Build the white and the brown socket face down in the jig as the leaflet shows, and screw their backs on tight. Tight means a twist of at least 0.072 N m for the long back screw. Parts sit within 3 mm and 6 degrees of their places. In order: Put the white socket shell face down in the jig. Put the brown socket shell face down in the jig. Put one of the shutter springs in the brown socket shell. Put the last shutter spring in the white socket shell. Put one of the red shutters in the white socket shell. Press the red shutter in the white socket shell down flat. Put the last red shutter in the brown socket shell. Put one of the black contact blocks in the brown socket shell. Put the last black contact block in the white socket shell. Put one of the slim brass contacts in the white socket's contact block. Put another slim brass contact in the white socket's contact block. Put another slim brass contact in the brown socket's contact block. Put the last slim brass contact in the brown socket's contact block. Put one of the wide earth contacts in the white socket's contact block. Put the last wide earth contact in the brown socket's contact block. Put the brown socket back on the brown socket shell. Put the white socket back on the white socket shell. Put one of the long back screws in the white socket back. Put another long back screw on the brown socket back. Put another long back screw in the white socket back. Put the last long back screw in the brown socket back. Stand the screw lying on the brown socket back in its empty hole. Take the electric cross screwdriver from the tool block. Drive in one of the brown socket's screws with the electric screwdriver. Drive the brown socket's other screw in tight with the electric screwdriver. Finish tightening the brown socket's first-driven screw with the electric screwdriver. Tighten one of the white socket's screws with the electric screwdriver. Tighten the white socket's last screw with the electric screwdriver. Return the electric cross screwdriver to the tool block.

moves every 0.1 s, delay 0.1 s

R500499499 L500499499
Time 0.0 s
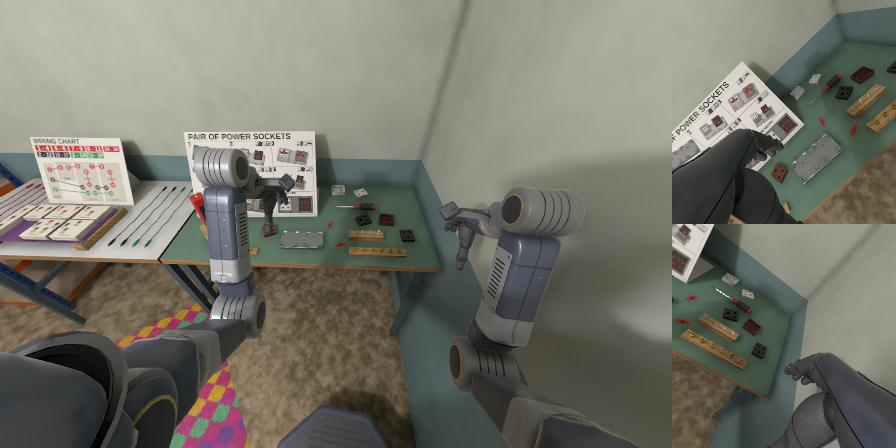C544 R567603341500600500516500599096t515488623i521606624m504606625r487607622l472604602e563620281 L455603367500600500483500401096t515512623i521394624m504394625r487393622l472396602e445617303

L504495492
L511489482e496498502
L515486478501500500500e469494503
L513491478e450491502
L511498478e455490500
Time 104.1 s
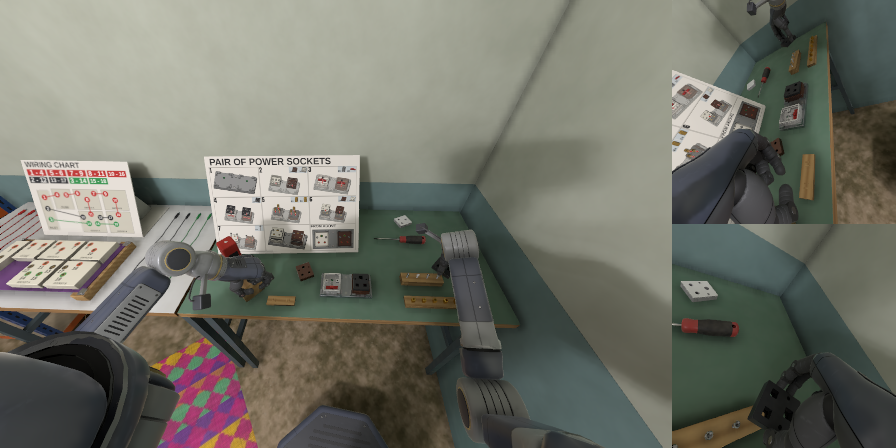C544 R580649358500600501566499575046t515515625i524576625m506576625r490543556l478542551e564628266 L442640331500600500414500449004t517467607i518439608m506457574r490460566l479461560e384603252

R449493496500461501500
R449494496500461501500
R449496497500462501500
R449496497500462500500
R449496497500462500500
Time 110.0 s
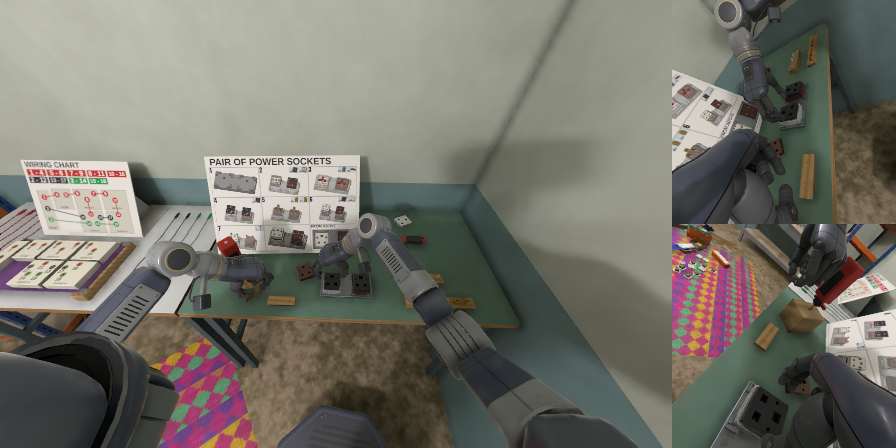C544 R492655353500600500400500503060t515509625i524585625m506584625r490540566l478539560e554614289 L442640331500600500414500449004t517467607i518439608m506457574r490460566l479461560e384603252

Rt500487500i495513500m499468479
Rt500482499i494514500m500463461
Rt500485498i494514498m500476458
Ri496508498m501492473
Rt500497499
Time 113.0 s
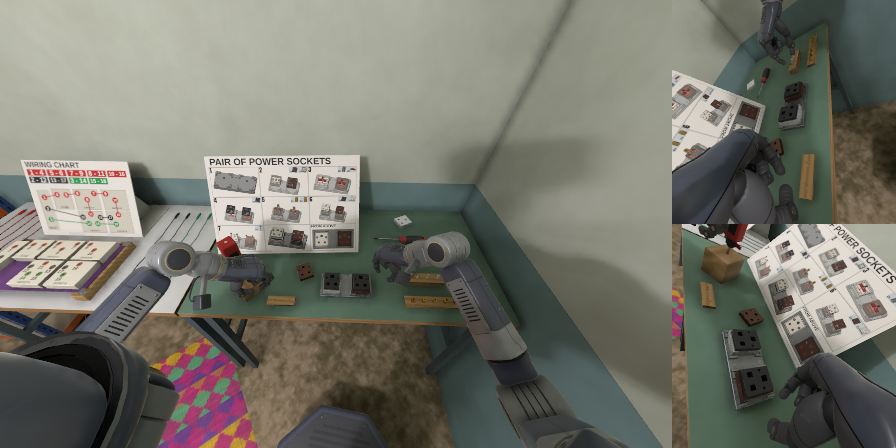C544 R533643346499600500434500575014t515526625i515567626m506543574r490540566l478539560e581623265 L442640331500600500414500449004t517467607i518439608m506457574r490460566l479461560e384603252

R540498491500518500500t500502500i500499500
R538501492500518499500
R536503493500518499500
R535505493499518500500e496506483
R534506492499518500500e495505484
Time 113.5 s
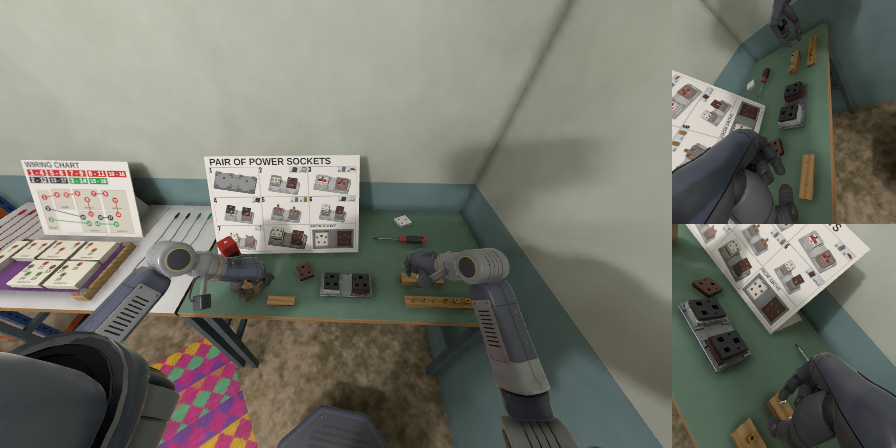C544 R554643342499600500464499593011t515528625i515565626m506543574r490540566l478539560e579629253 L442640331500600500414500449004t517467607i518439608m506457574r490460566l479461560e384603252

R534507492500518499500e492506485
R532509493500518499500
R529511494500518500500
R523516495500514500500
R518522496500509500500
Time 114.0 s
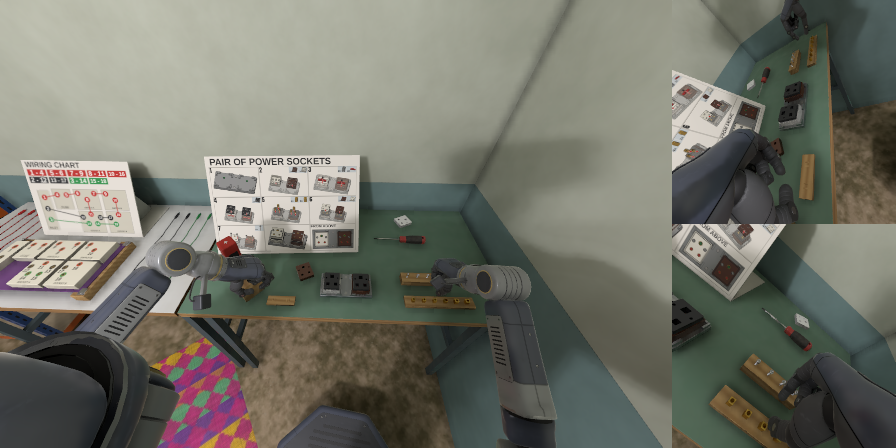C544 R571648339499600500497500600011t515528625i515565626m506543574r490540566l478539560e574632245 L442640331500600500414500449004t517467607i518439608m506457574r490460566l479461560e384603252

R511526497500504499500
R505526498
R501517499500500500500
hold
hold
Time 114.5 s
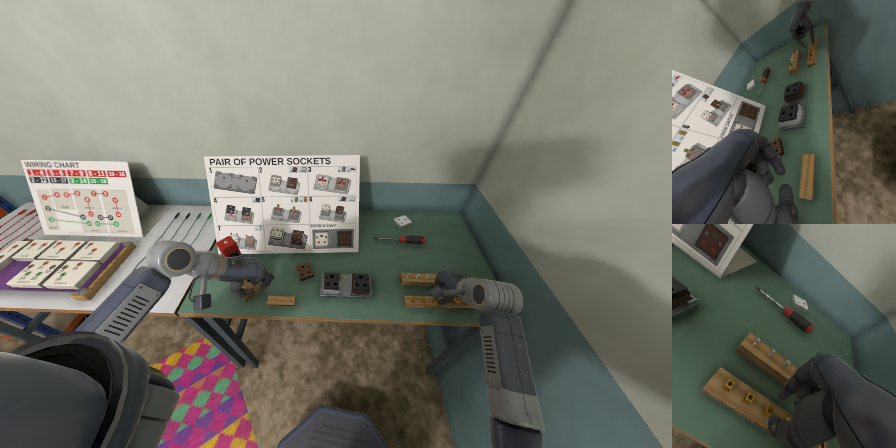C544 R575660338499600500503500600011t515528625i515565626m506543574r490540566l478539560e567634240 L442640331500600500414500449004t517467607i518439608m506457574r490460566l479461560e384603252

hold
R500505499
R499511500500500499500
R499514500
R499513500
R500508499
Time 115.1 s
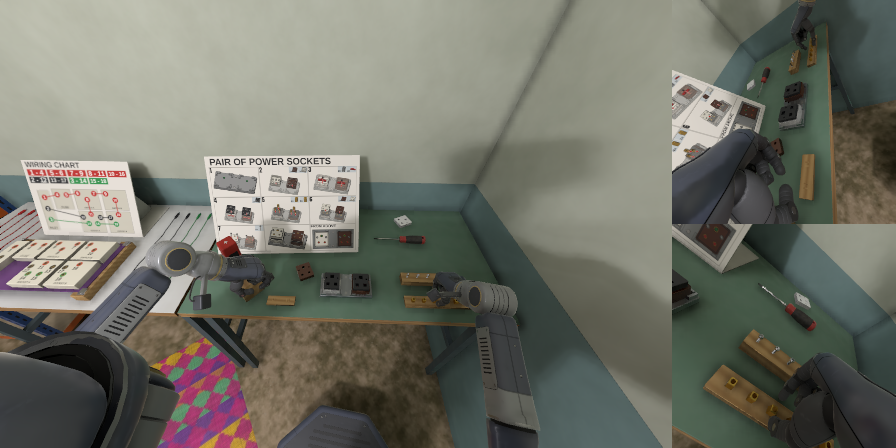C544 R574664338500600500503500600011t515528625i515565626m506543574r490540566l478539560e565635239 L442640331500600500414500449004t517467607i518439608m506457574r490460566l479461560e384603252

hold
hold
Rt500505500i500495500
Rt500506500i500494500
Rt500506500i501494500
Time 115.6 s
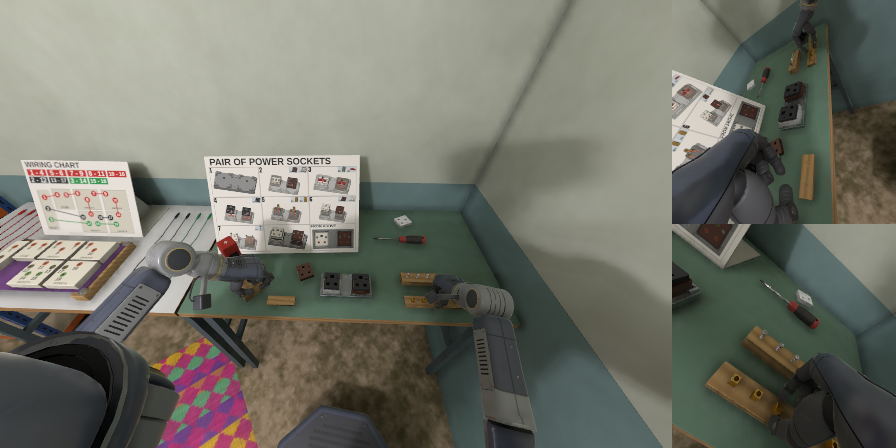C544 R574666338500600500503500600007t515531625i515563626m506543574r490540566l478539560e564635239 L442640331500600500414500449004t517467607i518439608m506457574r490460566l479461560e384603252

Rt500506500i501494500
Rt500505500i501494500
Rt500502499
Rt500504498i500496498m500500499r500500499l501500499
Rm500500498r500501498l501500498
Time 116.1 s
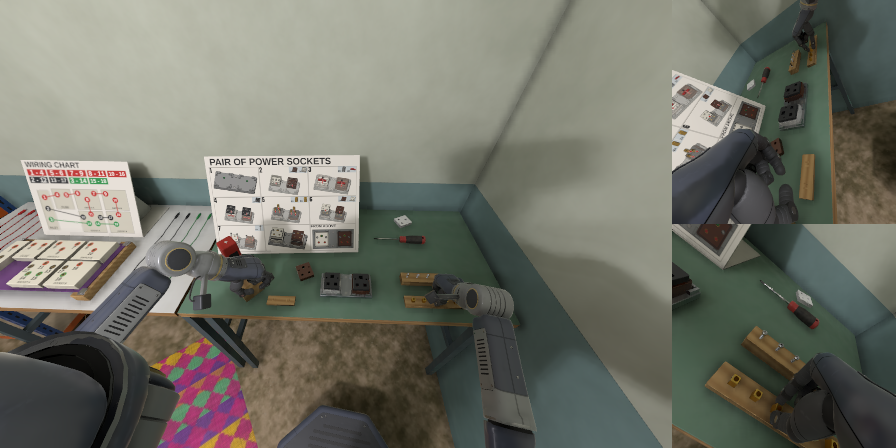C544 R574666338500600500503500600000t515535625i516557627m506543574r490540566l478539560e565635239 L442640331500600500414500449004t517467607i518439608m506457574r490460566l479461560e384603252

Rm500500497
Rr500501498l500500498
hold
R500497499
R500486499
R498474500
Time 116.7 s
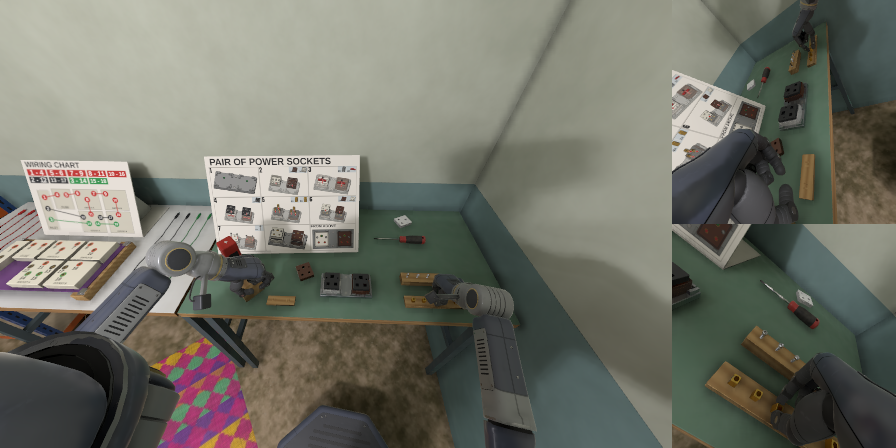C544 R574666338500600500503500600000t515536624i516557626m506543571r490541563l479539557e565635239 L442640331500600500414500449004t517467607i518439608m506457574r490460566l479461560e384603252

R486466501
R471466503e514495513
R458474505e512495515
R451483506e507496518
R448488506e505496521
